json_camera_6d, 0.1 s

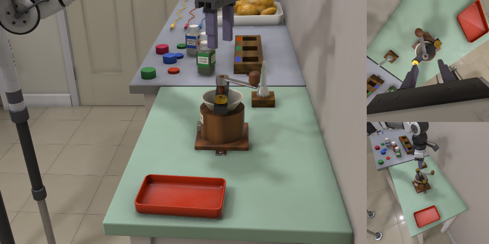R 77 -174 952, 5 89 45, -57 39 -72, 50. Camera 512, -5 -89 -44
{"arm": {"position": [0.077, -0.174, 0.952], "rotation": [0.818, 0.222, -0.531, -0.574, 0.391, -0.720], "gripper": 0.050}}

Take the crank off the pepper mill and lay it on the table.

{"arm": {"position": [0.078, -0.167, 0.956], "rotation": [0.813, 0.225, -0.538, -0.581, 0.389, -0.715], "gripper": 0.050}}
